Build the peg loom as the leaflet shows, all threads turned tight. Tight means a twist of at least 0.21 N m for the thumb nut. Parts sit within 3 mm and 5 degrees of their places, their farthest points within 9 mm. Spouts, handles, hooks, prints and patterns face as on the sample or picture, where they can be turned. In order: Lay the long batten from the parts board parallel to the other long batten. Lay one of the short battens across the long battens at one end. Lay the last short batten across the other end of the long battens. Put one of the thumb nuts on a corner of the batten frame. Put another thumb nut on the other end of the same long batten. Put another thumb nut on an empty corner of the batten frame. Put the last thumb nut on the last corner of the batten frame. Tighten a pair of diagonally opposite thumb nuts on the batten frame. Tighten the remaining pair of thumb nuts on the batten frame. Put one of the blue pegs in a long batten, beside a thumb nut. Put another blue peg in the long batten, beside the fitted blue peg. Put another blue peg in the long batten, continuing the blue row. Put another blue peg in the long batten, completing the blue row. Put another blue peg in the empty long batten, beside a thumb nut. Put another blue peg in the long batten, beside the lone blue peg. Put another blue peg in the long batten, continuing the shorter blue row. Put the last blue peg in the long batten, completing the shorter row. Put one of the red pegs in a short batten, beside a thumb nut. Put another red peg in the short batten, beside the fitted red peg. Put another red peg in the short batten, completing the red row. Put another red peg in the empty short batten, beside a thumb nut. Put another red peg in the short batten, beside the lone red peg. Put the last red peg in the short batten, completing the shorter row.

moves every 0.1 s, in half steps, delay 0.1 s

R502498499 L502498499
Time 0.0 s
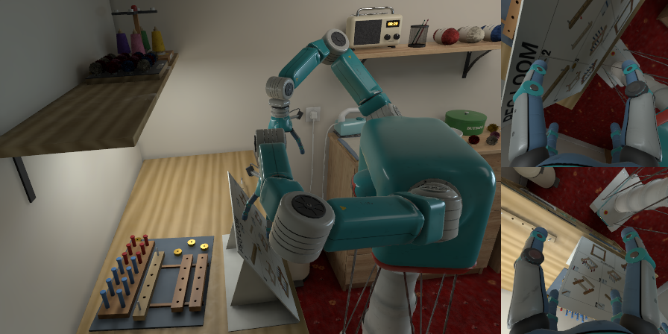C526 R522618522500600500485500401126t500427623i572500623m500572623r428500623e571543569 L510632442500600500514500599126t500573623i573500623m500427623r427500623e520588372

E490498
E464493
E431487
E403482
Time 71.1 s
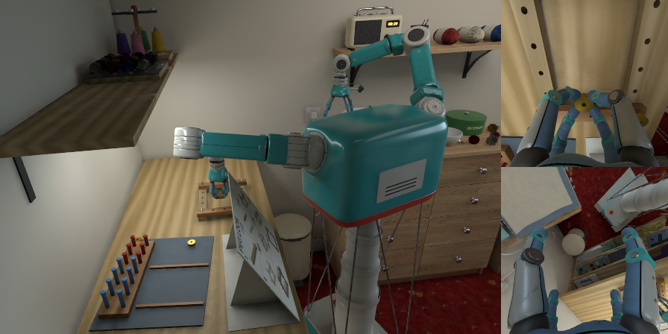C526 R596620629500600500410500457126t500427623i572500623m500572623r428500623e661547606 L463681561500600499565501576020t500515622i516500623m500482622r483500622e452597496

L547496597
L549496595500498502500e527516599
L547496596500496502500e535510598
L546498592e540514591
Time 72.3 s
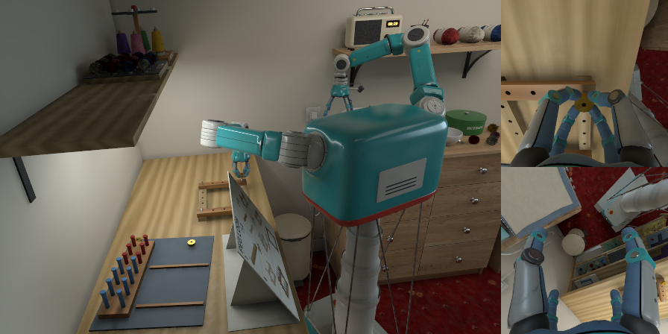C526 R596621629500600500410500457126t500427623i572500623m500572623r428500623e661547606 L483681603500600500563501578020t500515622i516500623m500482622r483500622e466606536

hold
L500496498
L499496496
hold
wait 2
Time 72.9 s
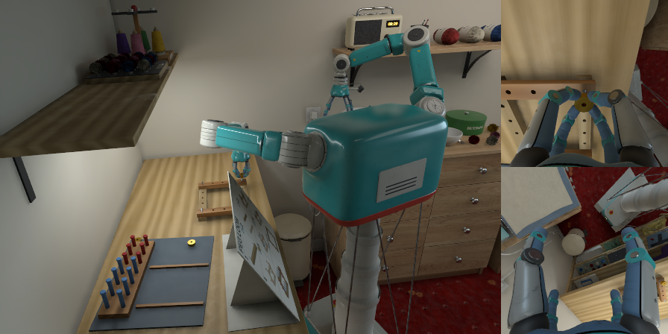C526 R596621630500600500410500457126t500427623i572500623m500572623r428500623e661547607 L483681603500600500563501578020t500515622i516500623m500482622r483500622e465606536

L502498500
L500500500
L500504500
L500506500
L502506498
L502506498
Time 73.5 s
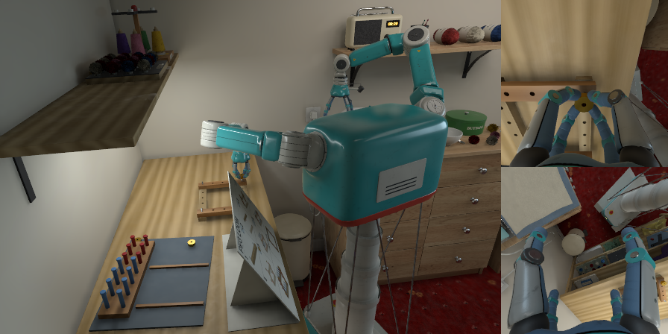C526 R596621630500600500410500457126t500427623i572500623m500572623r428500623e661547607 L482683603500600500563501578020t500515622i516500623m500482622r483500622e466607536

L502506498
L500506498
L500504498m499529481
hold
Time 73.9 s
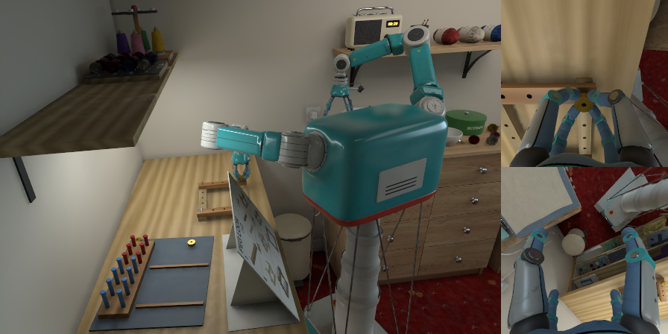C526 R596621630500600500410500457126t500427623i572500623m500572623r428500623e661547607 L482684603500600500563501578020t500515622i516500623m500482622r483500622e466608537

Li471501480m499529481r529501480
Li471501480m499529481
Li471501480m499529481r529501480
Lt500490495i484500492m499516492r516500492
Lt500499500i499500500m500501500r501500500
L500496498t500501500i501500500m500499500r499500500
Lt500503500i502500500m500498500r498500500
L500488498t500503499i503500499m500497499r497500499
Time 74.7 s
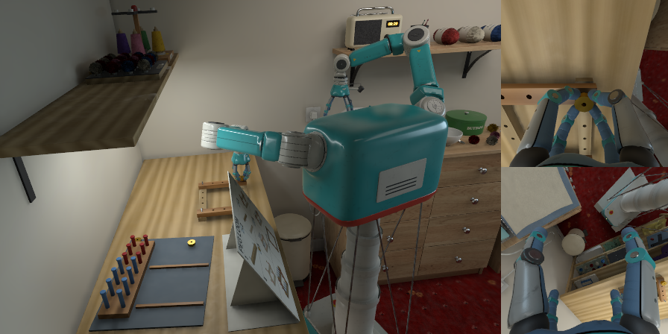C526 R597621630500600500410500457126t500427623i572500623m500572623r428500623e661547607 L482685603500600500563501578023t500517623i518500623m500480623r481500623e466608537

L502472498t500509500i508500500m500492500r492500500
L495458493t500515500i514500500m500487500r487500500
L485456482t500512500i512500500m500490500
L466466465t500507500m500494500r493500500
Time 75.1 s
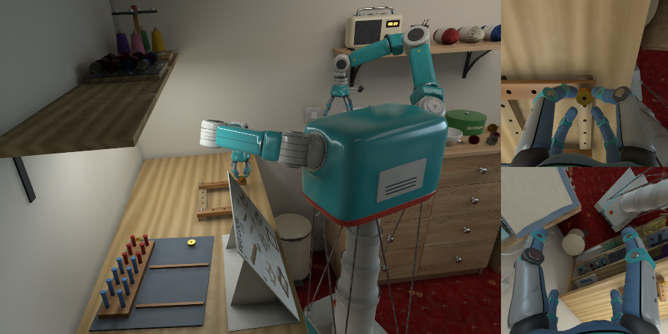C526 R597621630500600500410500457126t500427623i572500623m500572623r428500623e661547607 L482680602500600500563501578039t500526623i525500623m500473623r474500623e465605535

L446482444
L431494431
L426496425
L424498424
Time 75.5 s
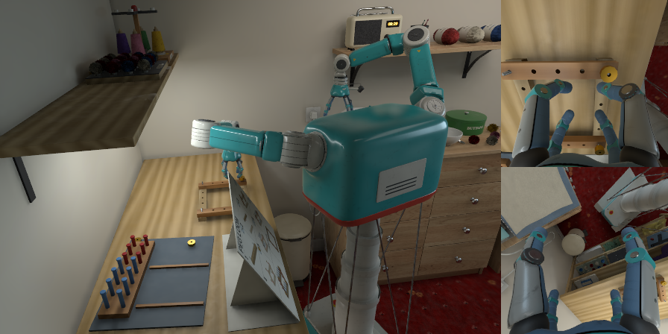C526 R596621630500600500410500457126t500427623i572500623m500572623r428500623e661547607 L471676592499600500563500578051t500533623i533500623m500468623r468500623e458601524

L424498424
L424498424
L424496426
L424496426
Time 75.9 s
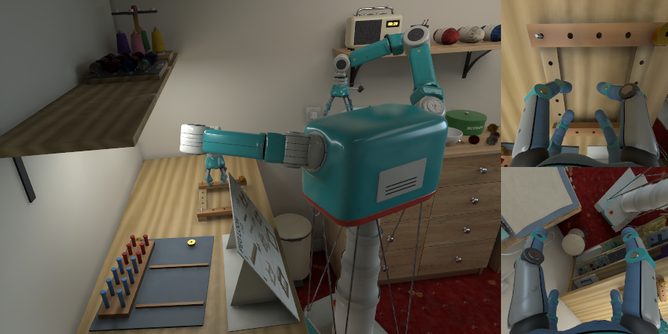C526 R596621630500600500410500457126t500427623i572500623m500572623r428500623e661547607 L455676575500600500563500578052t500533623i533500623m500468623r468500623e453599507

L424498424
L424498424
L424498426
L426498425
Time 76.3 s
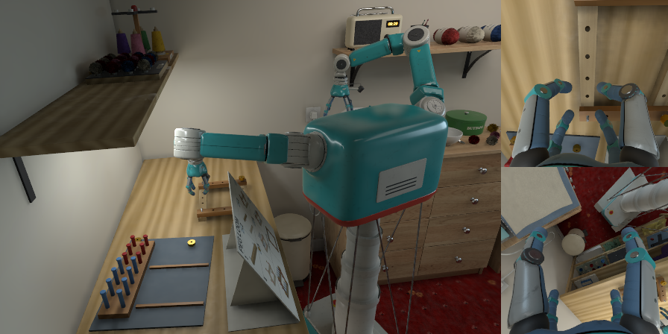C526 R596621629500600500410500457126t500427623i572500623m500572623r428500623e661547607 L438676559500600500563500578052t500533623i533500623m500468623r468500623e452597493

L424496424
L424496424
L424498424
L424498426
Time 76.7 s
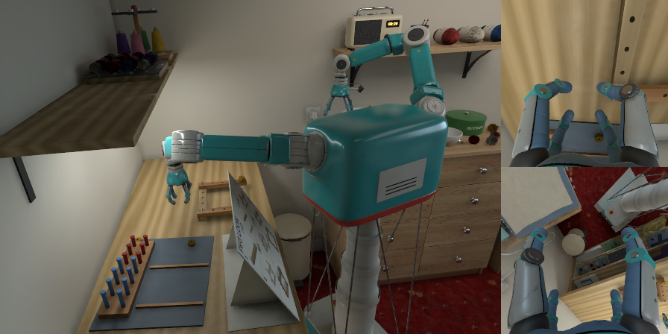C526 R597621629500600500410500457126t500427623i572500623m500572623r428500623e661547607 L422675543500600500563500578052t500533623i533500623m500468623r468500623e452595483

L424498426
L424498426e501502494
L424498424
L427496429500500500500
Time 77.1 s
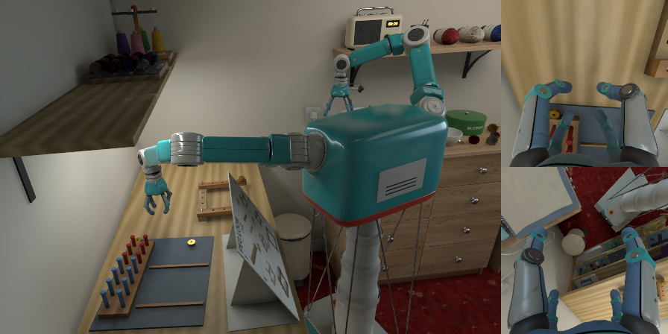C526 R597621629500600500410500457126t500427623i572500623m500572623r428500623e661547606 L405676526500600500563500578052t500533623i533500623m500468623r468500623e453596479

L434498434
L448514446
L465538463
L480550479
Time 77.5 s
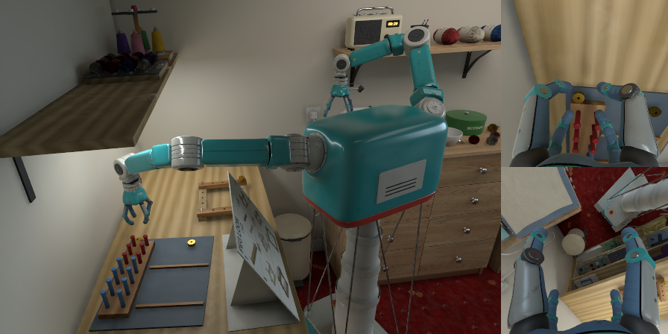C526 R597620629500600500410500457126t500427623i572500623m500572623r428500623e661548606 L391677513500600500562500578052t500533623i533500623m500468623r468500623e452600481

L490544491
L497528496
hold
L502500498
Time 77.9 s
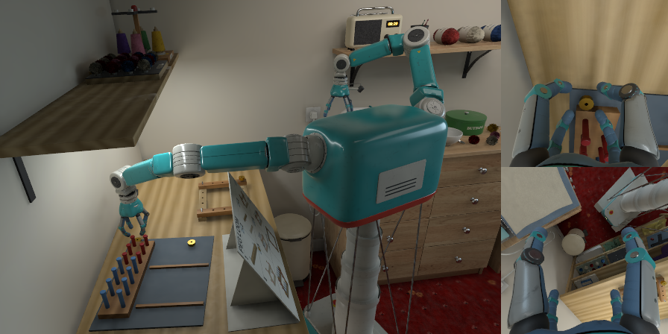C526 R596621629500600500410500457126t500427623i572500623m500572623r428500623e661548606 L388686510500600500563500578052t500533623i533500623m500468623r468500623e451608485

hold
hold
L504512499
L506526499
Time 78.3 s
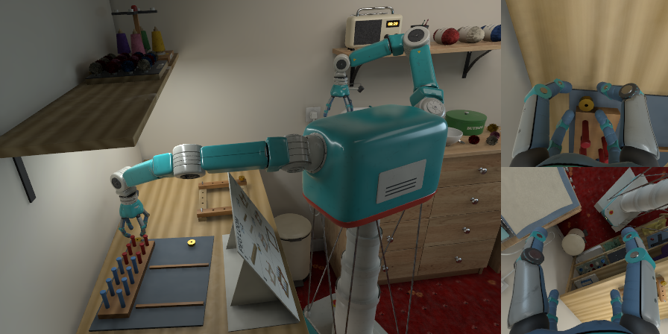C526 R597621629500600500410500457126t500427623i572500623m500572623r428500623e661548606 L388687510500600500563500578052t500533623i533500623m500468623r468500623e451608484

L504530501
L502522502
L502512500
hold
